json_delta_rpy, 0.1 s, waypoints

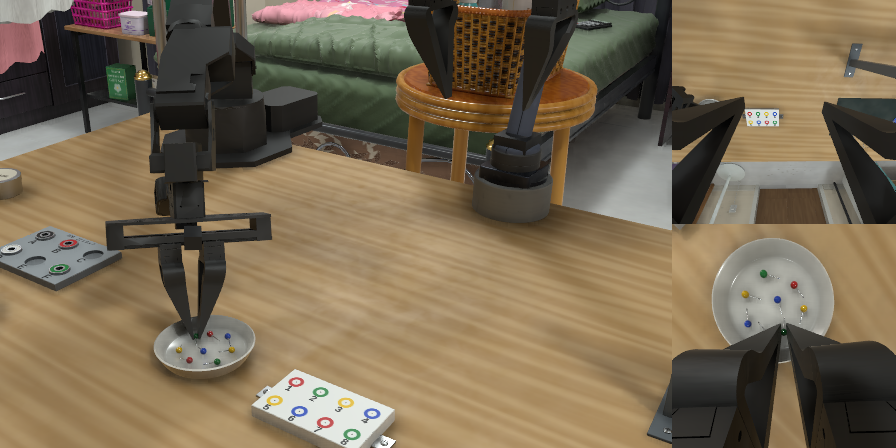R 473 -89 16, 25 25 -94, 82 -57 7, 4. L 336 122 250, -1 3 -100, -5 100 3, 66. Camera 876 400 408, -71 -56 -42, -62 78 0

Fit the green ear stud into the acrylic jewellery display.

{"right": {"position": {"x": -0.6, "y": -0.7, "z": 3.9}, "rotation": {"roll": 0.0, "pitch": -0.3, "yaw": 0.4}, "grip": 0.00}, "left": {"position": {"x": -0.1, "y": 0.2, "z": 0.5}, "rotation": {"roll": 0.1, "pitch": 0.0, "yaw": 0.0}}}
